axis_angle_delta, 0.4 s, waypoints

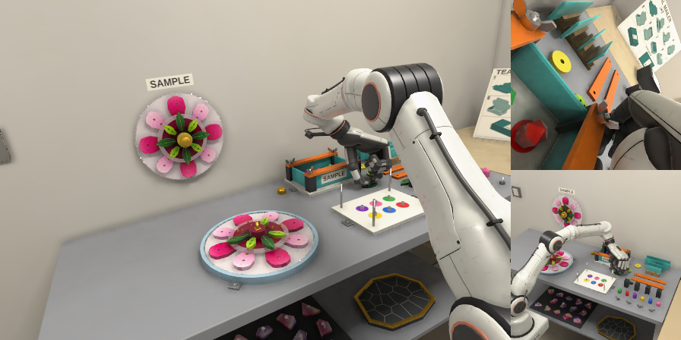R 633 -314 9, -37 0 -93, 1 -100 0, 0, tips 25 53 155, 27 79 156, 9 62 106, -14 57 94, -30 55 84. Base. Camera -64 338 426, 88 -34 -34, -39 -91 -11

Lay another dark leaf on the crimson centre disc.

position: -0.7 -2.8 -0.3; rotation: 0.59 0.79 0.14 0.1; thumb: 0.0 0.0 0.0; index: -0.1 0.1 0.0; middle: 0.0 0.0 0.0; ring: 0.0 0.0 0.0; little: 0.0 0.0 0.1
base: 0.0 0.0 0.0
